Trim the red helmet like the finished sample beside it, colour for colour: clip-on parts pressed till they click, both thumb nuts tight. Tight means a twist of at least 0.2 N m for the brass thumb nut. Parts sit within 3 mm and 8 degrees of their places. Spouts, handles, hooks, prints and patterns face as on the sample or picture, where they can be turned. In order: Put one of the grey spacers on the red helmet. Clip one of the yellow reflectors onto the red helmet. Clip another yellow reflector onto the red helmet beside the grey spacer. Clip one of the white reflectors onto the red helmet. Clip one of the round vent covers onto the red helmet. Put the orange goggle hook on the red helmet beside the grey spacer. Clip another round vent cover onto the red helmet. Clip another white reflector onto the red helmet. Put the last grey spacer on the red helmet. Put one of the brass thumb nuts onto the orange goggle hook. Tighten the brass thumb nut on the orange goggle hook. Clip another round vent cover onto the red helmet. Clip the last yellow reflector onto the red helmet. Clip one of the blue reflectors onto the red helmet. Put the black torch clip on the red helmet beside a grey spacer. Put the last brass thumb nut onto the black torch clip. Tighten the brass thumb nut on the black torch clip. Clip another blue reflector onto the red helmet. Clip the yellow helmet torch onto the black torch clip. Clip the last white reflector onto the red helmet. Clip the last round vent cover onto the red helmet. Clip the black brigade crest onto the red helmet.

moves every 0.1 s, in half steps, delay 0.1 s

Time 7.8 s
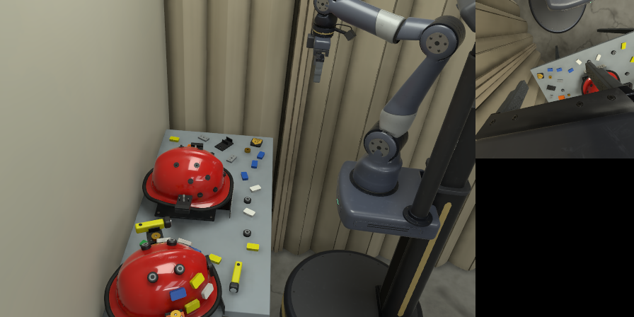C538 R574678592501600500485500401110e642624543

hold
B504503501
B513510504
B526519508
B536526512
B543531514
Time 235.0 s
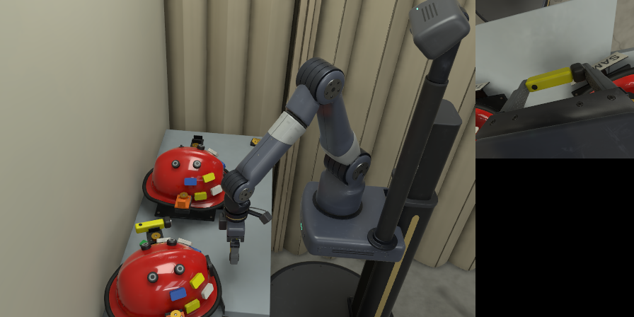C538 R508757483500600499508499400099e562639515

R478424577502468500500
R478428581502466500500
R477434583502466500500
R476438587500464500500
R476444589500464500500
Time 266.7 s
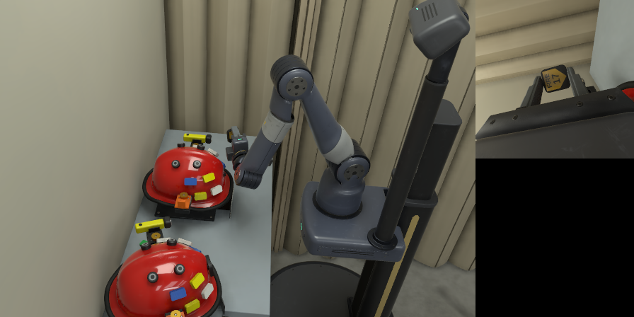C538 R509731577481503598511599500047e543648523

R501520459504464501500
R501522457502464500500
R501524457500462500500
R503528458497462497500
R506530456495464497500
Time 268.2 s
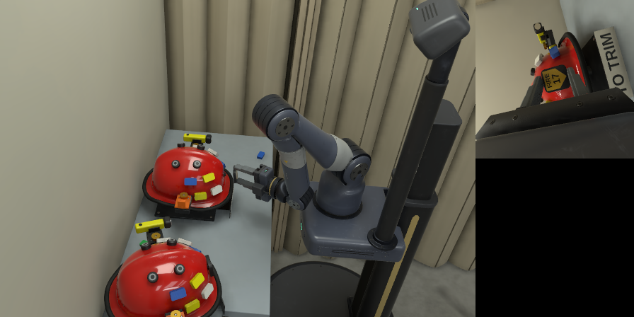C538 R511749549419511557513599498047e532664502

hold
R499498504
hold
R501500504
R502500502500498500500
hold
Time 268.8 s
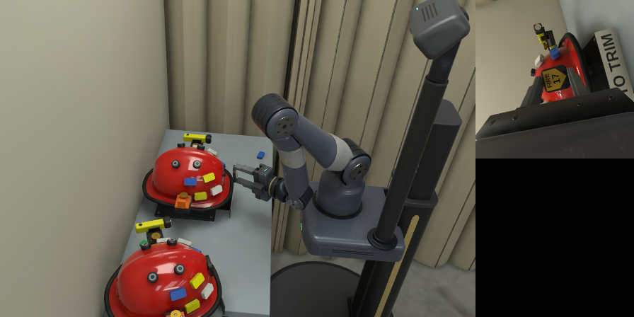C538 R511749549419511557513599499047e532664502

hold
R492500500502500502500
R482502500
R478502499
R482502500
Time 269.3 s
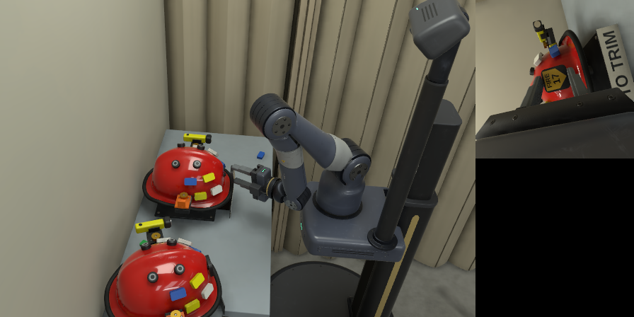C538 R509750549419510557512599499047e531664504

R485502501500498502500
R487502501
R487502503
R489500502
R493500503
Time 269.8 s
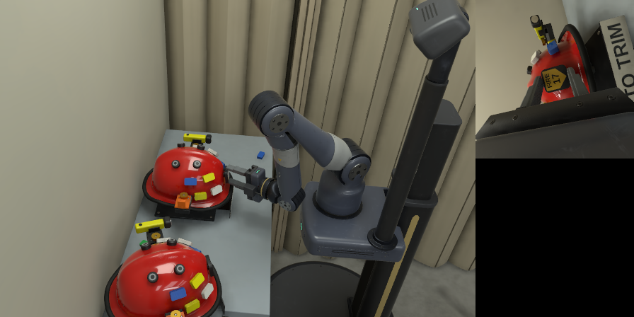C538 R504750549418509557511599500047e530664506

hold
R498500502500500500500
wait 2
R491500502
R485502505
R476502505
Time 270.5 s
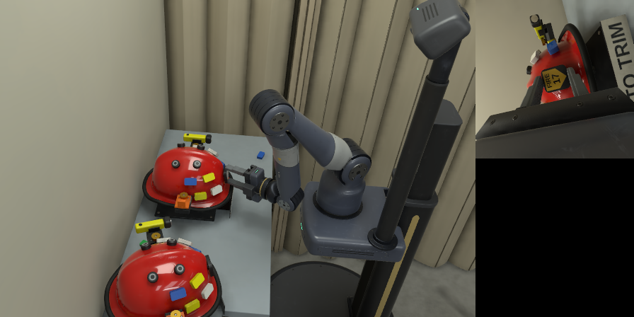C538 R504750549418510557511599500047e530664507

R472504506
hold
hold
R485502505
R495500503
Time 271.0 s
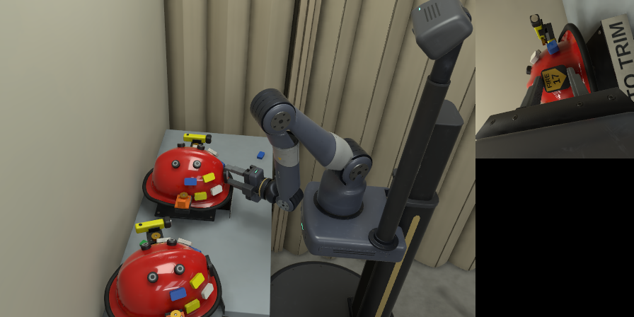C538 R504750549419510557512599500047e530663508

R502500502
R506498501
R508498502
hold
hold
R504498501500500500510
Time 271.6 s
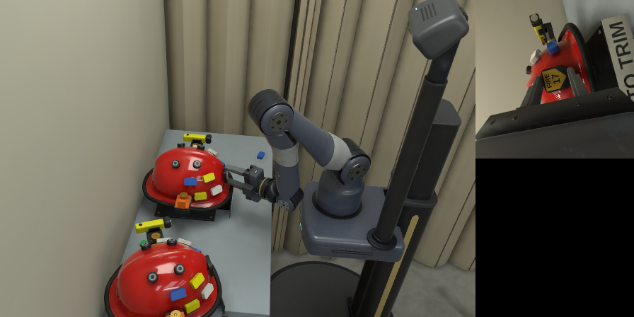C538 R503750549418510557512599500047e530664507

R502500502500500500506
hold
hold
hold
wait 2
R518496500
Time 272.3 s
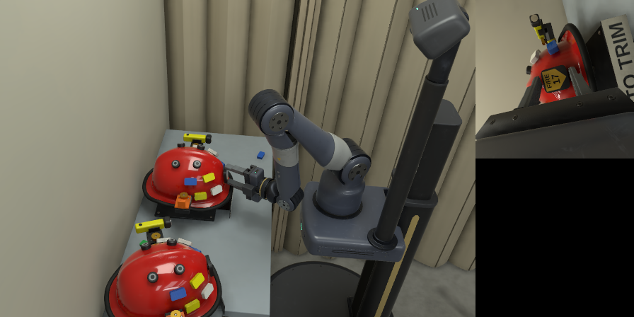C538 R504750549418510557512599500053e530664507

R535494498
R550492497
R556492498500500500540
R552492497500500500540
R539492499502502502540
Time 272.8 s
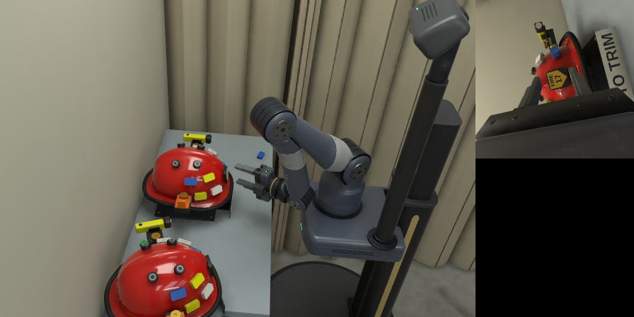C538 R513749549418510556512599500055e531666500

R520496501502502502540
R506500501500500500537
hold
hold
hold
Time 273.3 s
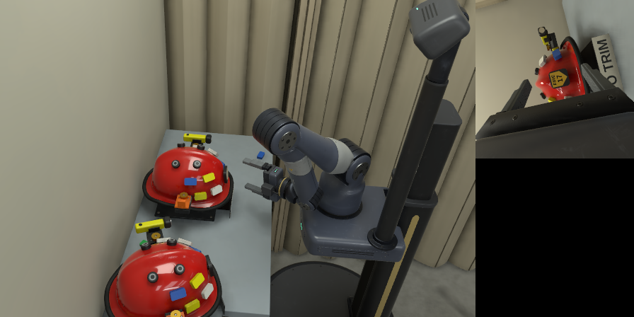C538 R518748548418509556511599500100e533669493

hold
hold
hold
hold
hold
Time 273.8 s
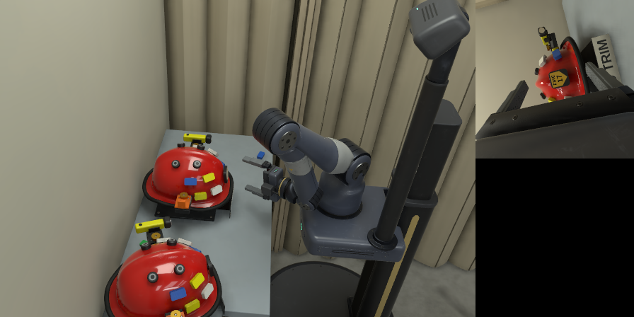C538 R518748548418509557511599500110e533669493

hold
hold
hold
hold
hold
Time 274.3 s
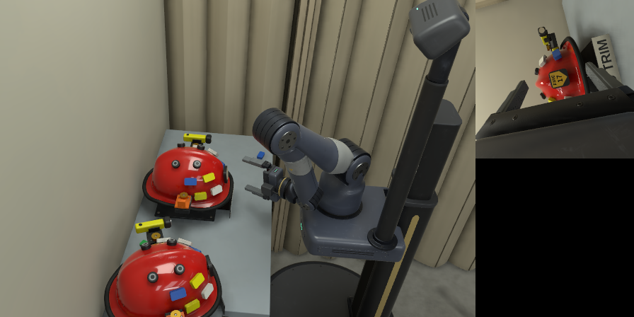C538 R518748548418509557511599500110e533669493

done
